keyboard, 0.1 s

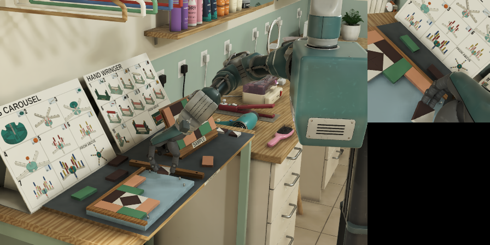R -54 653 1408, -2 100 -1, -96 -1 28, 31, tips 15 19 124, 24 65 125, 6 65 126, -10 43 56, -22 42 51. Base. Camera 1609, 0 34 94, 100 -1 0

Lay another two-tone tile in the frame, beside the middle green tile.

> a9 f3 s12 e2 x15
